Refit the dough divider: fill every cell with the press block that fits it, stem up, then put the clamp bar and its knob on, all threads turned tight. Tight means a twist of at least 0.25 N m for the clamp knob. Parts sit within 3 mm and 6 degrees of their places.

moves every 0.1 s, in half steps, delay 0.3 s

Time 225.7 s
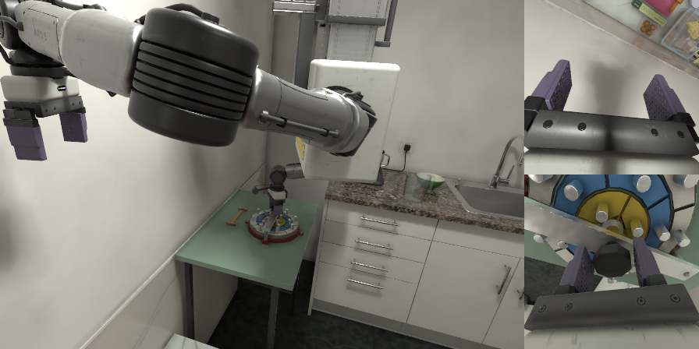C521 R526665558500600500470500596052e603593547 L419540367500600500497500400094e486506321

R498500501501406502500
R499498503500392500500
R500498500502386499500e466440607
R502500499500386500500
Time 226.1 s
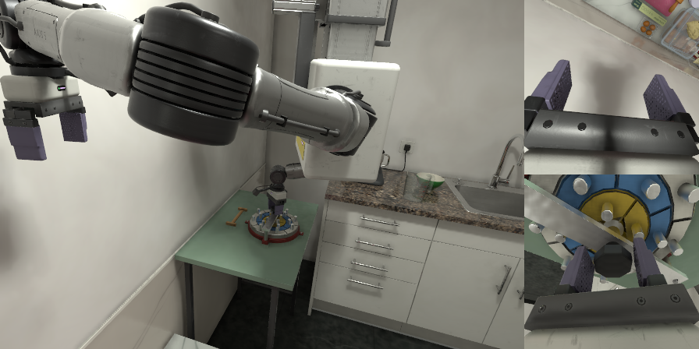C521 R526666558500600500448500586052e603592549 L419540367500600500497500400094e486506321

R500500500499386498500
R500498500499386498500e436440591
R500498500500386500500
R500500500500386500500e419442578
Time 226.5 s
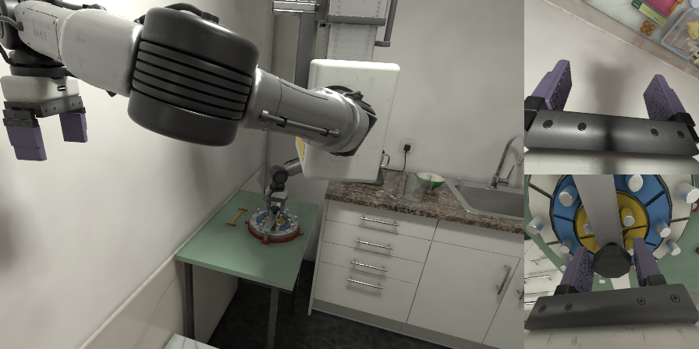C521 R526665558499600501402499522052e597580570 L419540367500600500497500400094e486506321

R500500500500386500500
R498500501500386500500
R500500500499386498500
R500500500502386499500
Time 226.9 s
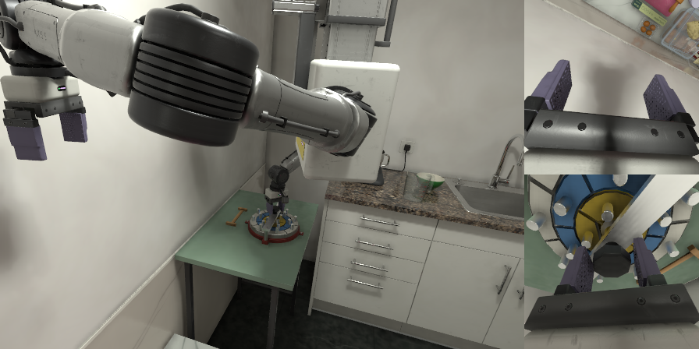C521 R526665558500600501418500442052e583568588 L420540367500600500497500400094e486506321

R498498501502386499500
R500498500500386500500
R500500500499386498500
R500500500499384498500
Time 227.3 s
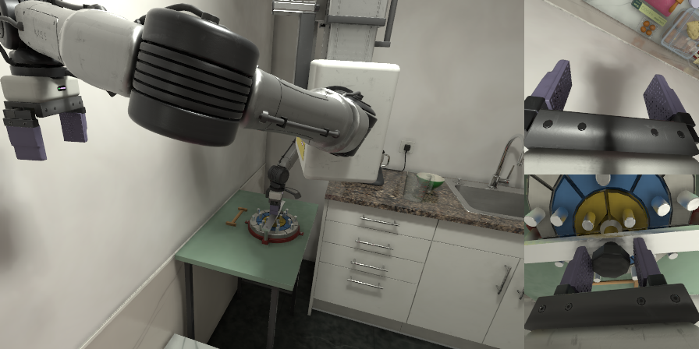C521 R526665558499600501488501401052e568560597 L419540367500600500497500400094e486506321

R500500500500386500500
R500500500500386500500
R500500500502386499500
R499500498502388499500
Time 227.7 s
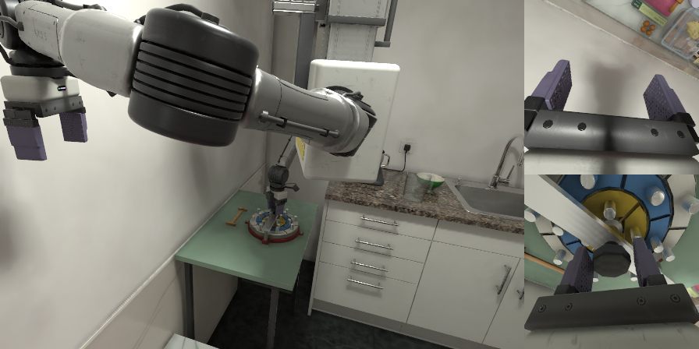C521 R526665558499600500565501424052e559557600 L419540367500600500497500400094e486506321

R500500500500406500500
R500500500500430500460
R500500500500460500460
R499500498500486500460
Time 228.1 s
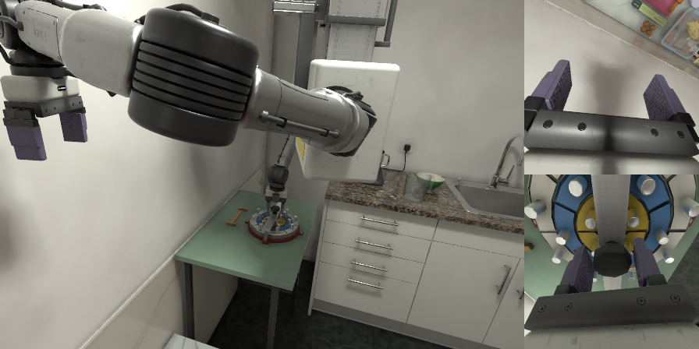C521 R526665558499600500600501496052e554555601 L419540367500600500497500400094e486506321

R500500500500498500460
R498500501500502500490
R498500501500502500490
R498500501500500500490
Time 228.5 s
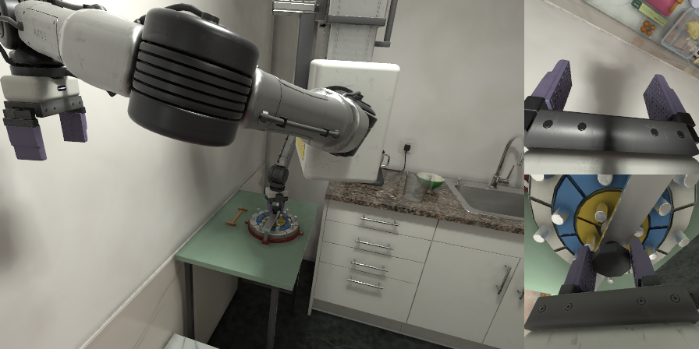C521 R526665558499600500595500530043e553555601 L419540367500600500497500400094e486506321

hold
hold
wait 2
R498500501500534500500
R498500501500570500500
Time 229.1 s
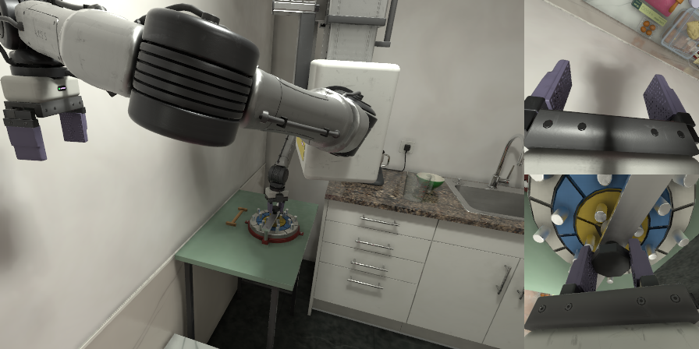C521 R526665558499600500595500530042e553555601 L420540367500600500497500400094e486506321

R498500501498594501500
R500500500498604501500
R500500500498610501500
R500500500500610500500
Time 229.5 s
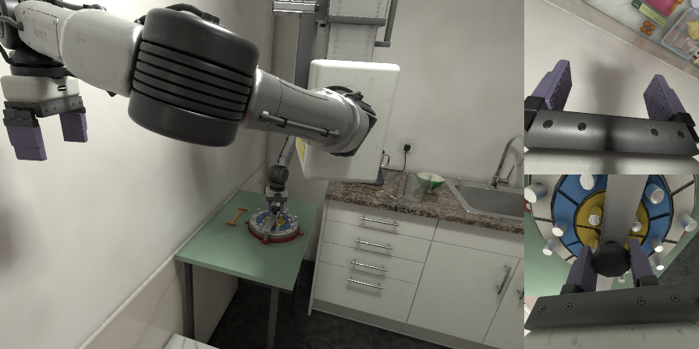C521 R526665558500600500600500498042e554555601 L420540367500600500497500400094e486507321

R500500500500610500500
R500500500501610502500
R500500500501612502500e537514489
R500500500501612502500
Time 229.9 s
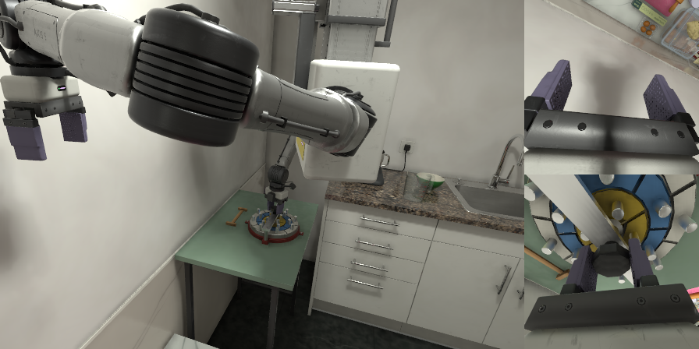C521 R526665558500600500569500428042e557556600 L419540367500600500497500400094e486507321

R502500499501612502500
R502500499501610502500
R501500497501610502500
R501500497500610500500
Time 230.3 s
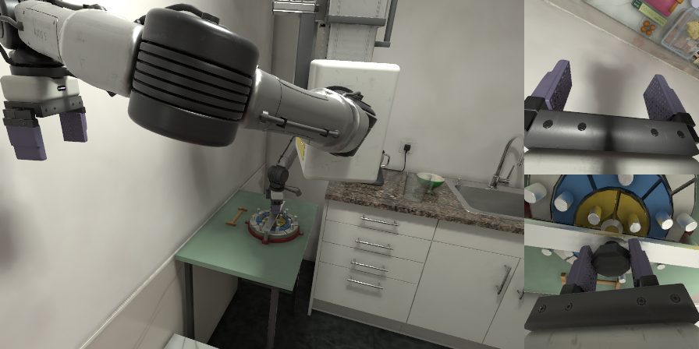C521 R526665558500600500496500400042e564559598 L419540367500600500497500400094e486507321

R501500497498610501500
R501500497498612501500
R501500497498612501500
R501500497499610503500
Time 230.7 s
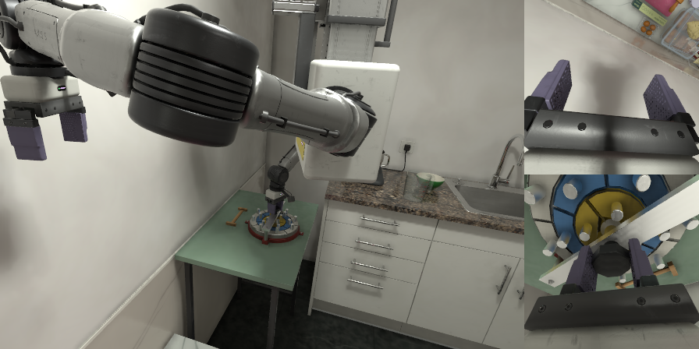C521 R526665558500600501425500433042e576564593 L419540367500600500497500400094e486507321

R501500497499610503500
R501500497499606503500e556556411
R498500496499590503500
R498500496501568502500
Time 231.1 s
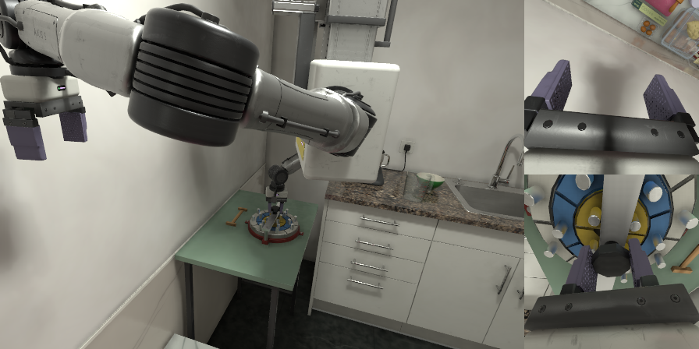C521 R526666558500600501400500508042e591574579 L419540367500600500497500400094e486507321

R499498498501540502500
hold
hold
R498500496501512502500
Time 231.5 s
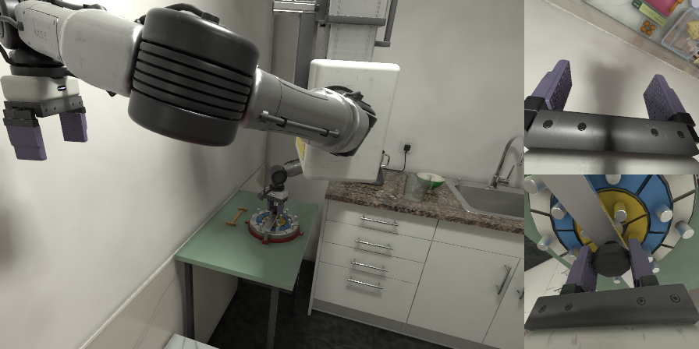C521 R526666558501600500421500561042e600584563 L419540367500600500497500400094e486506321

R498500496499520503500
R498498496499524503500e507508483
R499498498501522502500
hold
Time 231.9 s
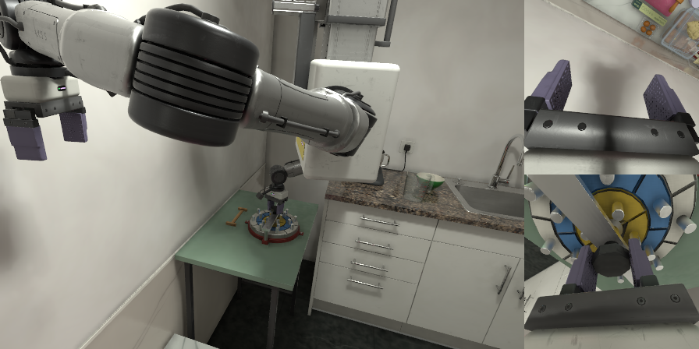C521 R526666558501600500424500565042e600586561 L419540367500600500497500400094e486506321

hold
R499500498500506500510
hold
hold
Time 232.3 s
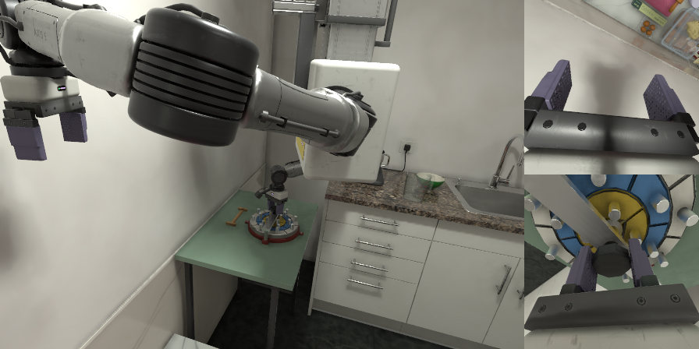C521 R526666558500600500431500573042e601587559 L419540367500600500497500400094e486506321

hold
hold
hold
R500496500
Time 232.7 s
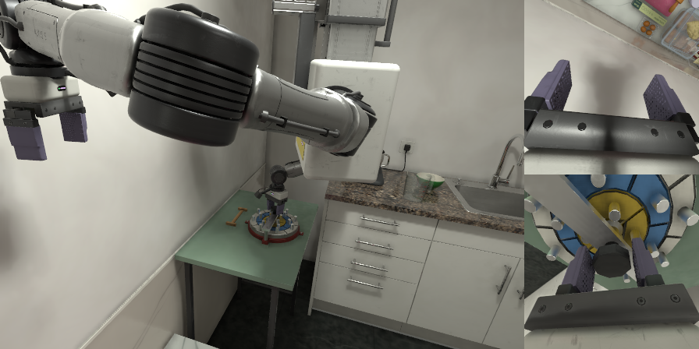C521 R526666558500600500432500574052e601587558 L419540367500600500497500400094e486506321

R500484500
R500468500
R500438500
R494410497
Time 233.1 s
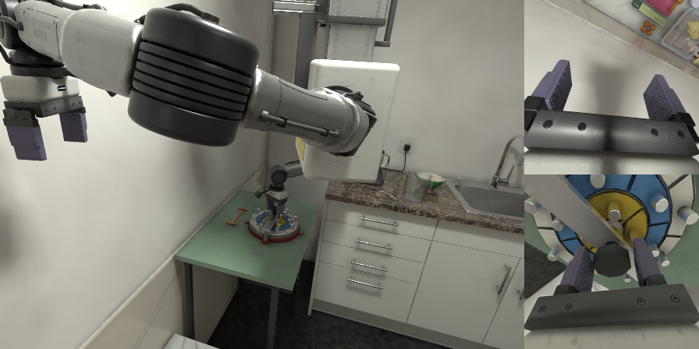C521 R526665558500600500433500574052e601587558 L419540367500600500497500400094e486506321

R480394493e505488509
R465394485e487510505
R444414476
R428440473499498498518
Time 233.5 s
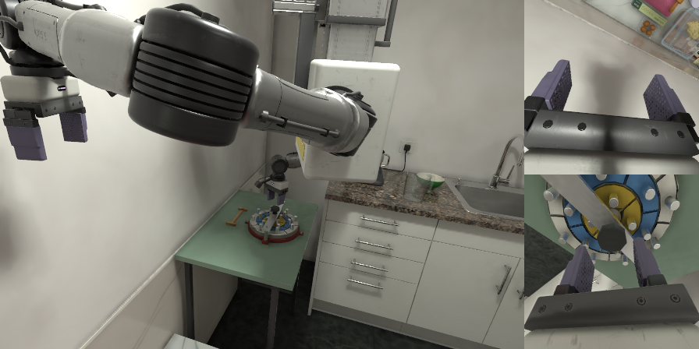C521 R525650557500600500433500574052e604583560 L420540367500600500497500400094e486506321

R428466473
R441484475
R460494481
R474498489
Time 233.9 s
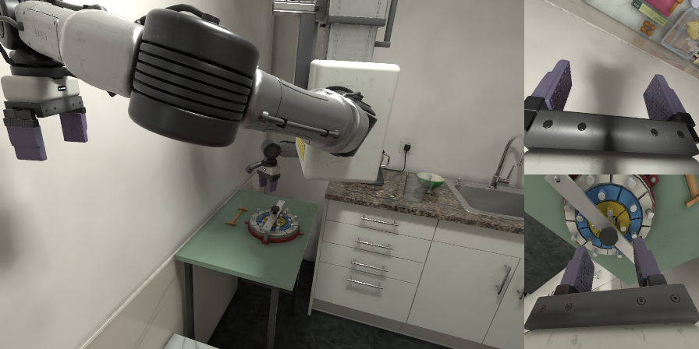C521 R513634553500600500433500574052e596588563 L419540367500600500497500400094e486507321

hold
R497500499
R500500500
hold
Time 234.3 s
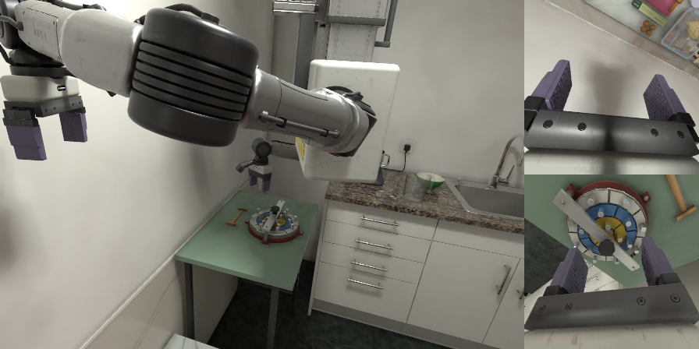C521 R506633549501600500433500574070e586594565 L419540367500600500497500400094e486507321

hold
hold
hold
hold
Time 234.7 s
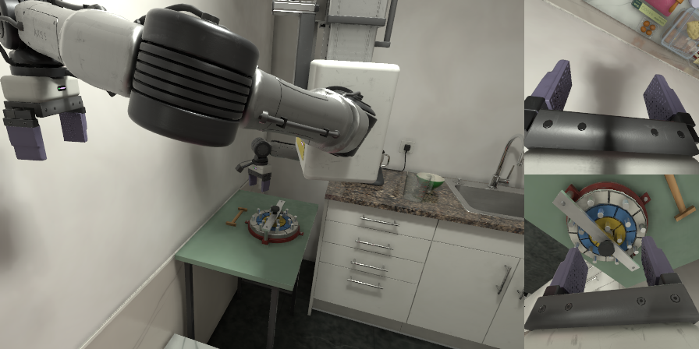C521 R506633549501600500433500574070e585595565 L419540367500600500497500400094e486507321

hold
hold
hold
hold
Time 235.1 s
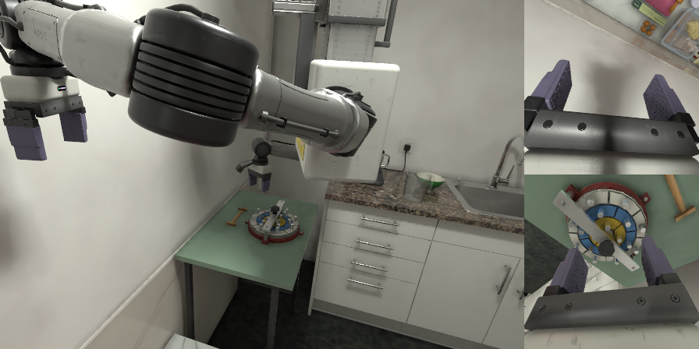C521 R506633549501600500433500574070e585595565 L419540367500600500497500400094e486507321

done
